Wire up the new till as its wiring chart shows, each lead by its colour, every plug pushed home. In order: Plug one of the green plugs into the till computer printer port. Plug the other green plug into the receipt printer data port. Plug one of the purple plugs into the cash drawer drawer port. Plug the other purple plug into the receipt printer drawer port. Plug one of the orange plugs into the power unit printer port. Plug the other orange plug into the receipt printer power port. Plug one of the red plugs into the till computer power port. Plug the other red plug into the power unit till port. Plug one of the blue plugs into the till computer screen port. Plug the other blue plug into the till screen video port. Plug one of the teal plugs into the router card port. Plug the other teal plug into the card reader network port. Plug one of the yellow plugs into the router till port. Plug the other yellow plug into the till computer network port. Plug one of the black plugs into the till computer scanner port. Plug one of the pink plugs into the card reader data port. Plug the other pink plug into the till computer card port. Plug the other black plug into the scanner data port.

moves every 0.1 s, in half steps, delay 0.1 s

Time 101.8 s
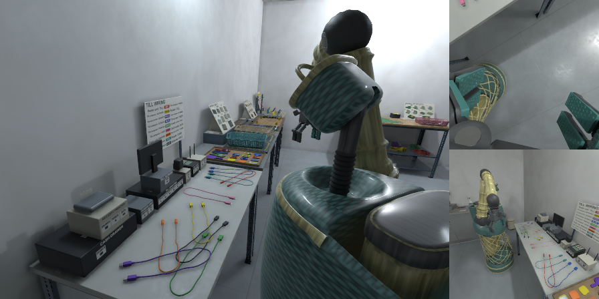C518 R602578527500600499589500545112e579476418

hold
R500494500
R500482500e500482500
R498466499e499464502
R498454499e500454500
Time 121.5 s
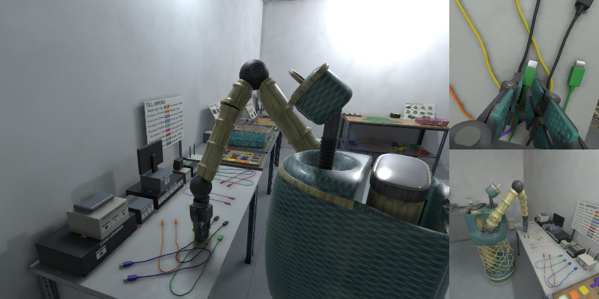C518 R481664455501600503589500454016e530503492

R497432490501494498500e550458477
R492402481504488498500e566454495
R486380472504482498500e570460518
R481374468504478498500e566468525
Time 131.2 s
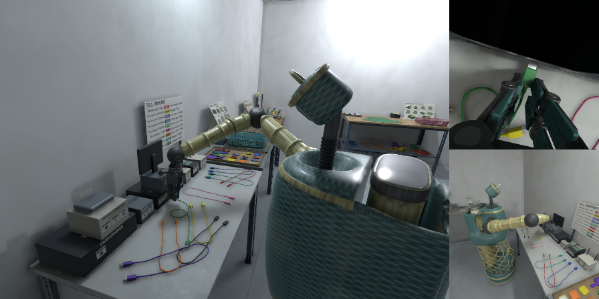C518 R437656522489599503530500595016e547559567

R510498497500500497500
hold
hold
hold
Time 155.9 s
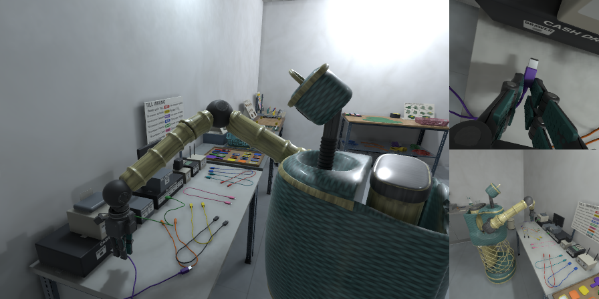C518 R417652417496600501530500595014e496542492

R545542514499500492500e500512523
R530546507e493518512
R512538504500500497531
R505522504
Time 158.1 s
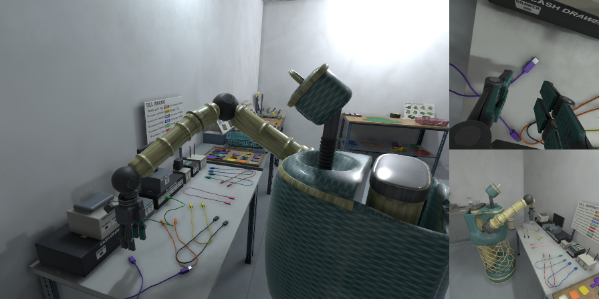C518 R425641420500600500531500595045e503535498

R502540497504554511497
R500562497506556512500e495482441
R501566498506544509500e488496446
R501554498504522505500
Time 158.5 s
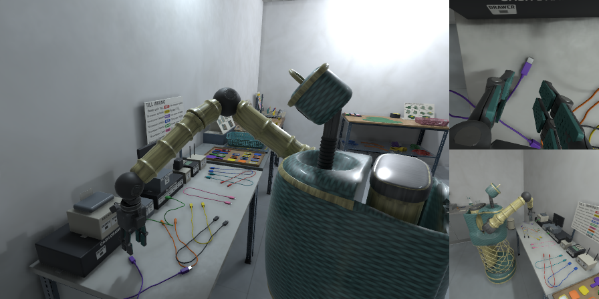C518 R425648420494600505562500578042e503529489

R502532501502506501500
R502512501
R500502500
R500500497
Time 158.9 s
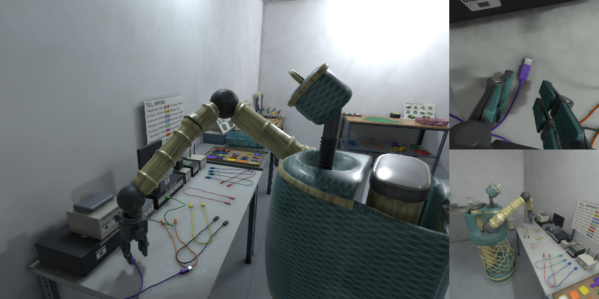C518 R425656420493600507570500571042e501531484

hold
hold
R498508499500502500493
R498520496499502502489
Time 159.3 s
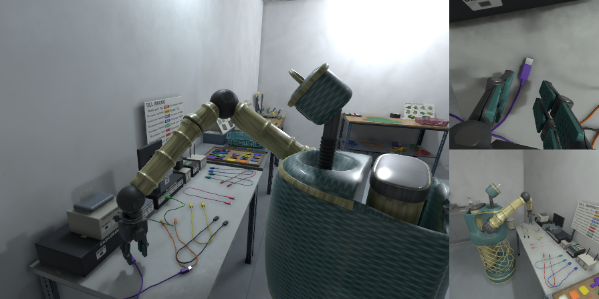C518 R425656419493600507570500571042e501531484

R496530495499502502500
R497534498e486522499
R500530500e484526508
R502524501e487524510
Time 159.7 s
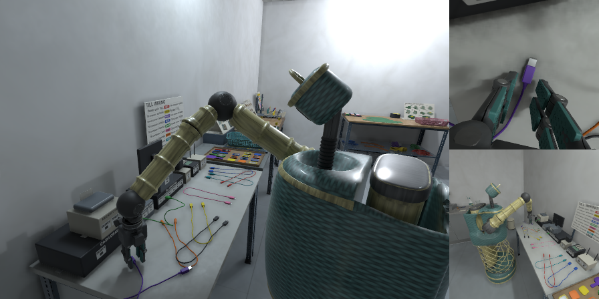C518 R424662418493600507571500570031e499534483

R500514500
R500504500500500500500
R501504498500500500490
R500504497500500500490
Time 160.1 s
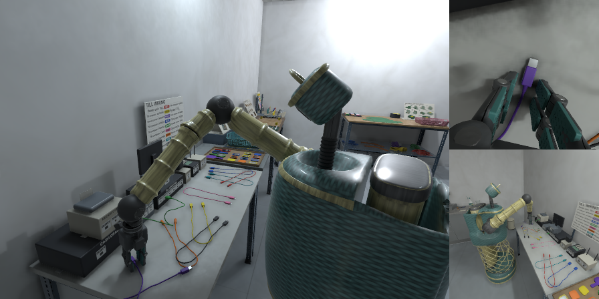C518 R425665419493600507571500570031e497537485

R498504499500500500474
hold
hold
hold
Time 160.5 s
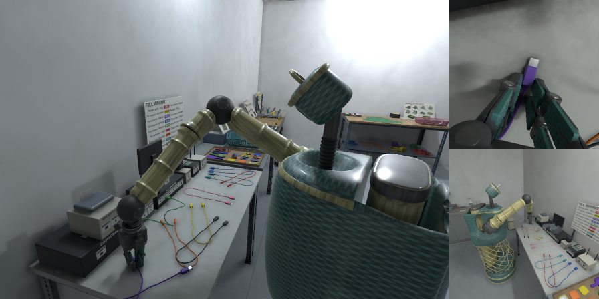C518 R424665418494600506571500570014e497537485

R500502503
hold
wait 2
R500490500
R497476500502496501500
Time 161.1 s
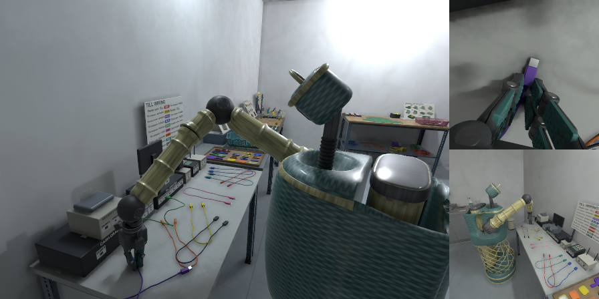C518 R424665418493600506571500570014e497537485

R486458499502484501500
R471450495502470501500e503502520
R455454493502456501500e495518524
R445468493502448501500e487530520
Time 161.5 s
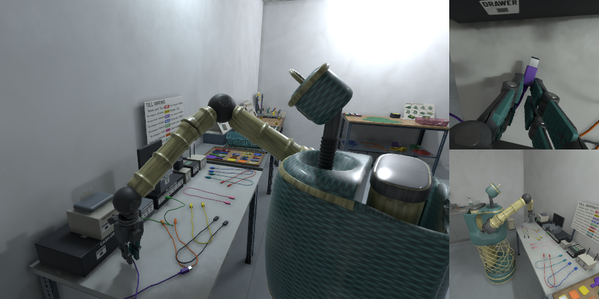C518 R420656418491599506559500581014e498535486

R446490495502454504500e482538514
R454510498502466504500
R469522501500480503500
R481524506
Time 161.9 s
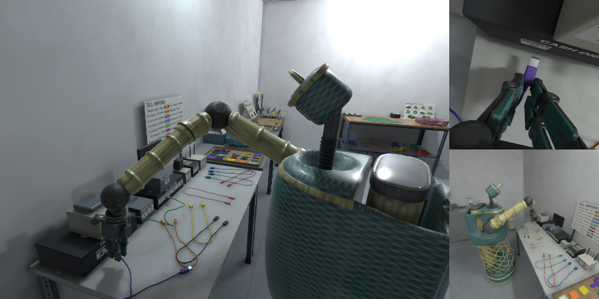C518 R409655417488599504532500595014e495543490

R492516504
R498504499
hold
hold
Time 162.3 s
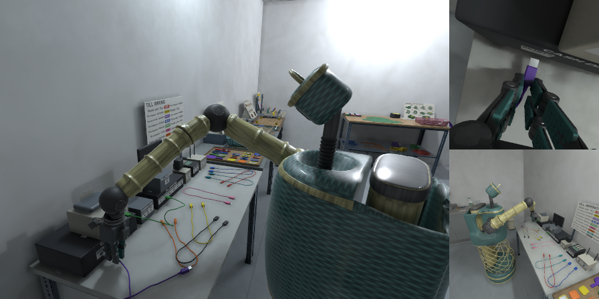C518 R408657418488599504530500595014e493546489

R497500500
R492500501
R489500502
R488500503
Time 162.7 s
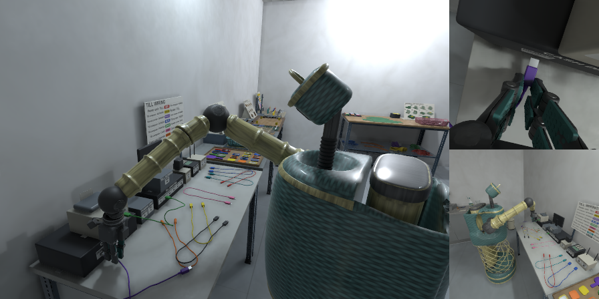C518 R407657418488599504530500595014e493546489

R488500503
R486500505
R485500506
R484500505
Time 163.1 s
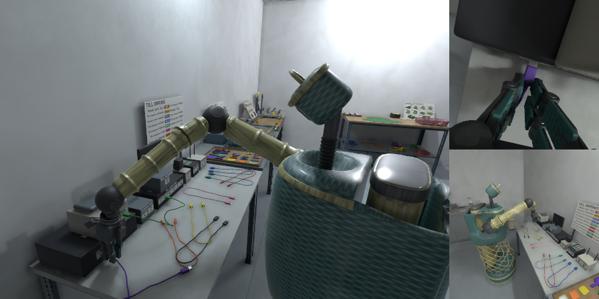C518 R404658418488599503531500595014e492548489

R482500507
R482500507
R486500505
hold
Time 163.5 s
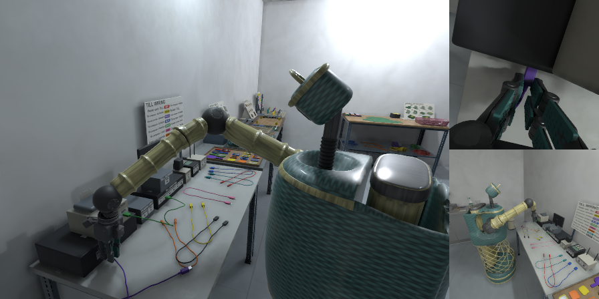C518 R403657419489599503530500595014e492549488

R492500504
R496500502e500500503
R499500502
R502500501
hold
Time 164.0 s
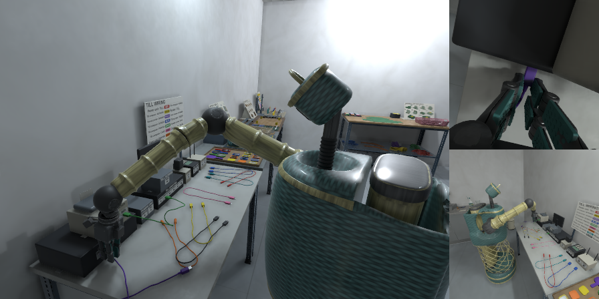C518 R403658419488599503530501595014e492549489

hold
R502500501500502500514
hold
hold
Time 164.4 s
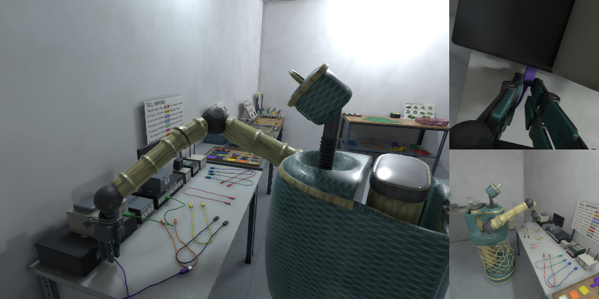C518 R403658419488599503531501595022e492549489

R500498497
R504492495
R508478496500498500500
R519454494500488500505
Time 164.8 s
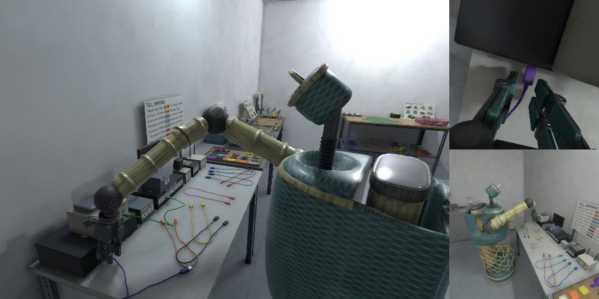C518 R403657419488599503531501595028e492548489

R533428493501470498500e525466529
R544414491501452498506e531468546
R550414490500438497500e532474554
R549426492501432496503e526488555
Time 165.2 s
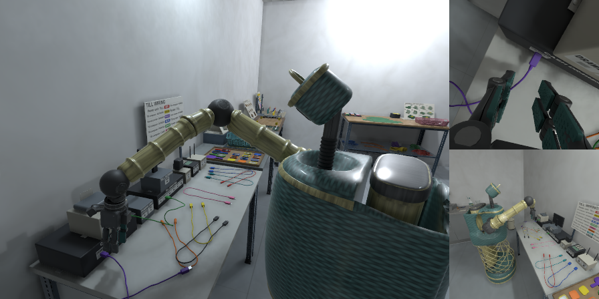C518 R411641417487599501504500600039e497541494

R546440492501430496500e518500549
R542460491501428496500e510512543
R535478494501428496500e503524540
R532492494501428496500e496532535
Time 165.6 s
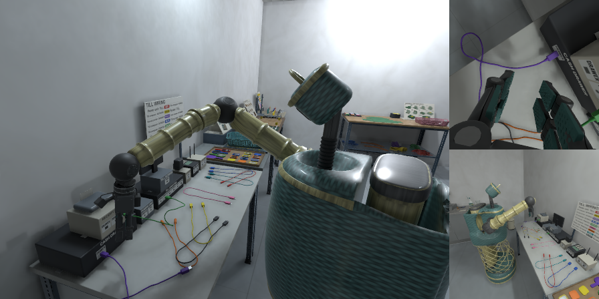C518 R421629415490599495453500588042e502540505

R528498496501430496500e495532529
R530502493502430497500e493534525
R532500494502430497500e493534522
R531500496502428497500e496528519
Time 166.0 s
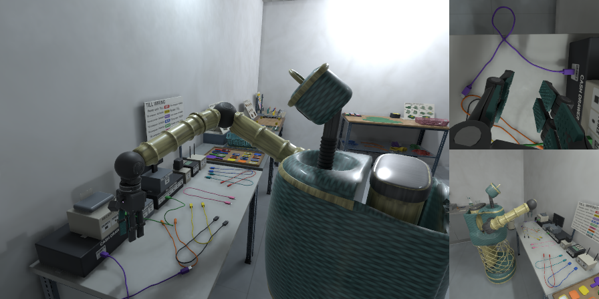C518 R427629414495600493415500552042e501547512

R529500495501428498500e495526516
R530502493501430498500e495528516
R530500493504430498500e493526510
R529502495503430500500e493528510
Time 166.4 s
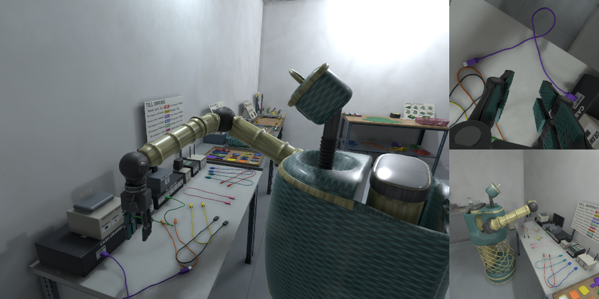C518 R434629413500600493400500501042e501552516

R529500495503430500500e494522508
R531500496503430500500e495520506
R529500495503428500500e495520506
R528500496503428500500e495520506
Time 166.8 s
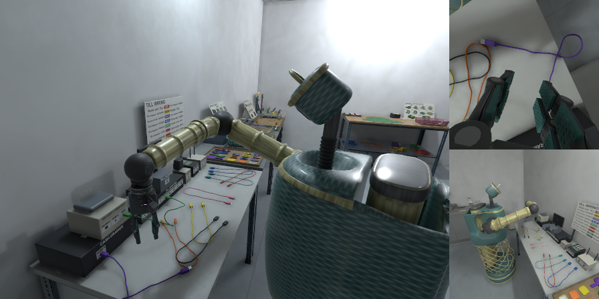C518 R440629412502600496413500450042e499557518

R529500495502430501500e497520508
R531502496502430501500e497520508
R529500495502430501500e497518508
R529500495500430500500e497518508
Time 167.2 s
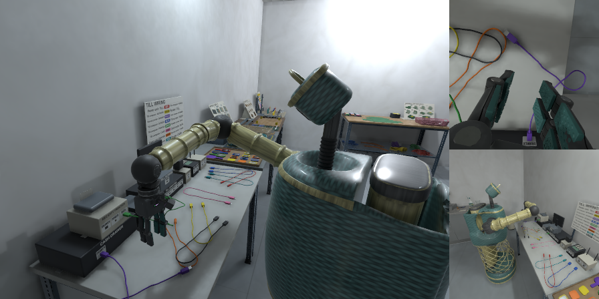C518 R447629411503600499451500413042e499562520

R529502495500430500500e497520508
R535512494502430501500e497524508
R540530493502430501500e496532509
R549554492500432500500e493542510
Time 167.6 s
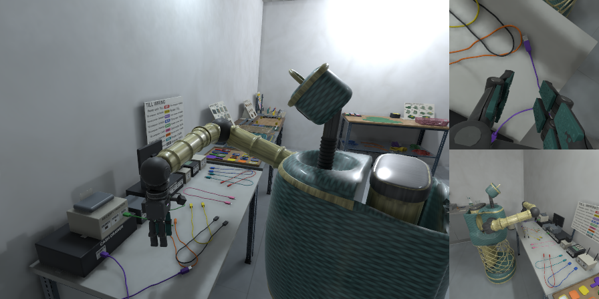C518 R454630410501600500502500400042e498566521

R553572493499440502500e493548512
R552584491499450502500e493550512
R540584493500462500500e491552506
R526572495500476500500e492544501
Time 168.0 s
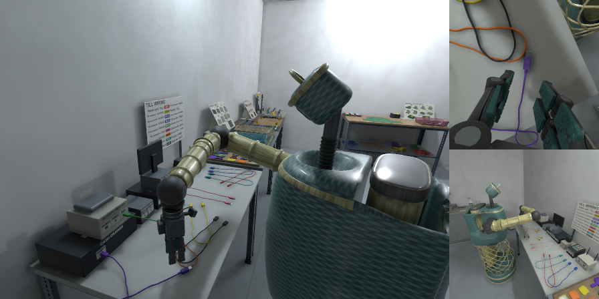C518 R464646408500600500543500410042e497576524

R514554498500488500500e494530501
R506532499
hold
hold
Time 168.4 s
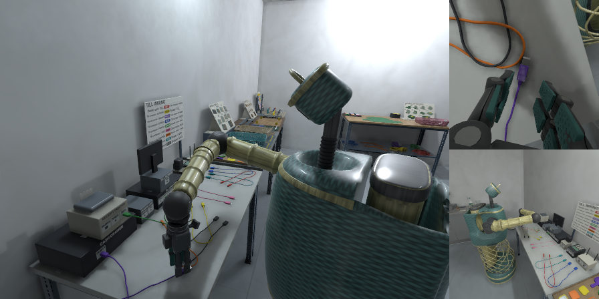C518 R467657408500600500551500414042e495583524

hold
R500500500
R499504502498498499494
R498512506498496499500
R497522510500496500491
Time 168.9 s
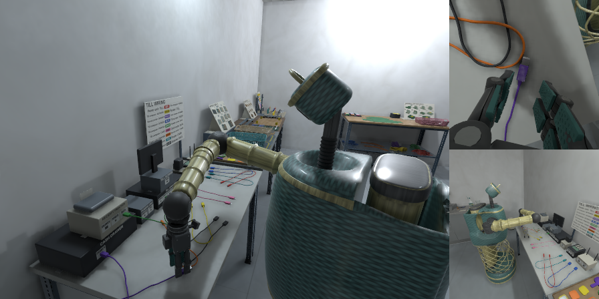C518 R467657408500600500551500414040e495583524

R497530510500494500500e501520506
R500530507e501520506
R500526503e499516502
R500516500e498510499
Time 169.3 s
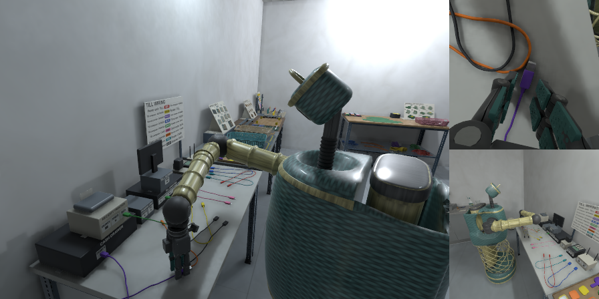C518 R466663410500600500554500416031e496587526

R500506500
R500506500500500500469
hold
R501506498
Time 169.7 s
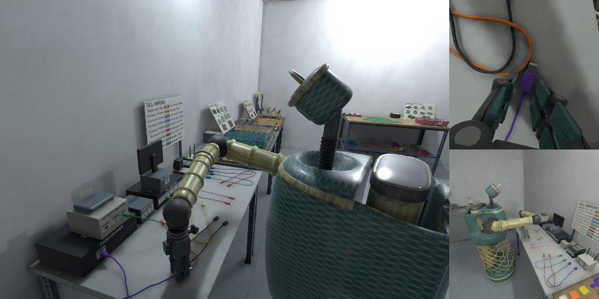C518 R466664410500600500554500416030e495587525

hold
hold
hold
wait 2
R501490498
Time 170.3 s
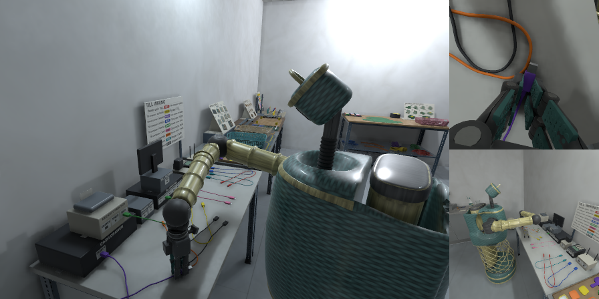C518 R466664410500600501554501416014e495587525

R498470499498504499500e503490502
R489438502498518499500e508470506
R478412506500534500500e510450503
R467400510502548501500e513438502
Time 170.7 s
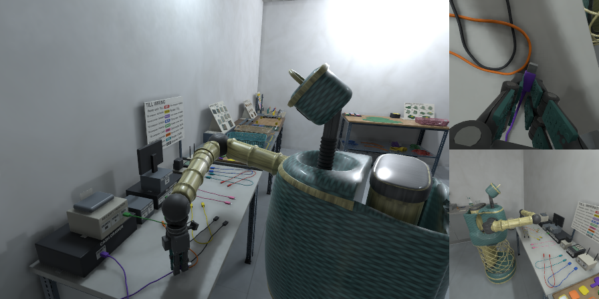C518 R465657410501600500549499413014e496584526

R462402511500558500500e512440497
R460412513500564500500e514442498
R462424511500568500500e512446491
R463446509502570501500e510450490
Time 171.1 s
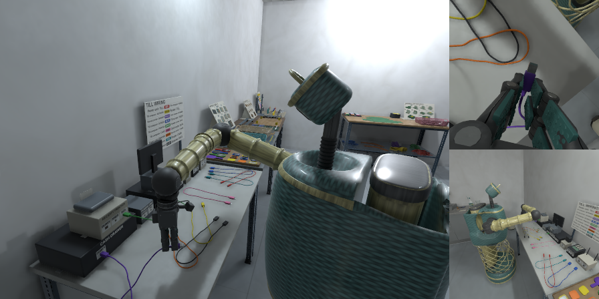C518 R458637413501600500510499401014e499571526

R467466507502570501500e507462490
R470484507500570500500e504472491
R473494509500570500500e505476494
R473498509500570500500e505476494
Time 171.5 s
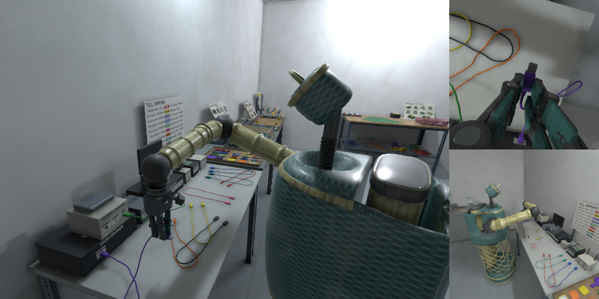C518 R450628415501600500458500409014e501563524

R474500508502568501500e503478490
R471498508500568503500e504474488
R471500508500570503500e504476491
R472500507500570500500e503478490
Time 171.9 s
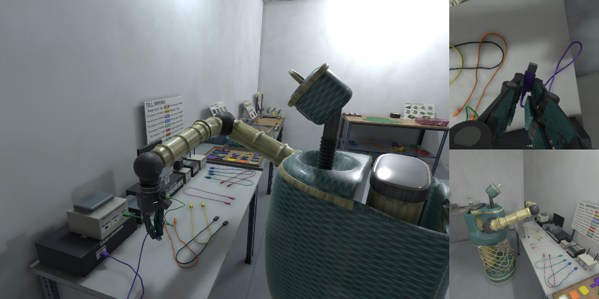C518 R444628417501600500418501442014e502558522

R474500508500570500500e502478487
R473500509502570501500e504478488
R474498508500570503500e504478485
R474498508499570502500e504476485
